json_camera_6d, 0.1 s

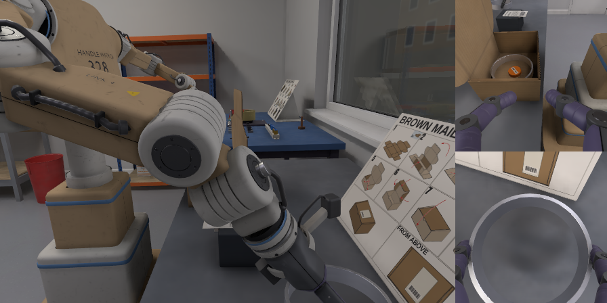R 143 203 377, 59 71 38, 29 25 -92, 126, tips 0 -75 145, 0 73 146. L -131 -79 1071, 12 70 -70, -99 6 -11, 34, tips 0 25 146, 0 -25 147. Base. Camera 364, -3 -96 -26
{"right": {"position": [0.143, 0.203, 0.377], "rotation": [0.748, -0.660, 0.062, 0.294, 0.246, -0.923], "gripper": 0.126, "thumb": [0.000, -0.075, 0.145], "index": [0.000, 0.073, 0.146]}, "left": {"position": [-0.131, -0.079, 1.071], "rotation": [0.034, -0.710, -0.703, -0.992, 0.063, -0.111], "gripper": 0.034, "thumb": [0.000, 0.025, 0.146], "index": [0.000, -0.025, 0.147]}, "base": [0.000, 0.000, 0.000]}

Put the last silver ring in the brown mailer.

{"right": {"position": [0.113, 0.160, 0.393], "rotation": [0.662, -0.729, 0.175, 0.486, 0.240, -0.840], "gripper": 0.117, "thumb": [0.000, -0.040, 0.152], "index": [0.000, 0.023, 0.150]}, "left": {"position": [-0.131, -0.079, 1.071], "rotation": [0.034, -0.709, -0.704, -0.992, 0.064, -0.112], "gripper": 0.034, "thumb": [0.000, 0.025, 0.146], "index": [0.000, -0.024, 0.147]}, "base": [0.000, 0.000, 0.000]}
